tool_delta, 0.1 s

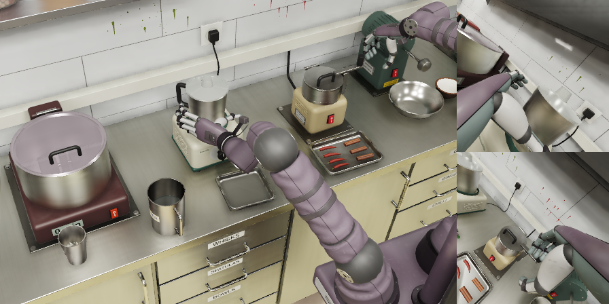R 507 1069 1530, -6 100 7, -68 -9 73, 49, tips 15 10 140, 21 74 141, 4 74 141, -12 74 136, -27 77 121. L -24 1166 1383, 1 20 98, 99 14 -4, 114, tips 15 48 120, 21 -134 123, 3 -134 123, -13 -134 119, -31 -134 100. Camera 1399, 2 70 72, 100 -3 0

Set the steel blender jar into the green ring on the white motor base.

R500500500500500500499t500500500i500501500l500500500 L508519448500500500500t500500500i500500500m500500500r500500500l500500500
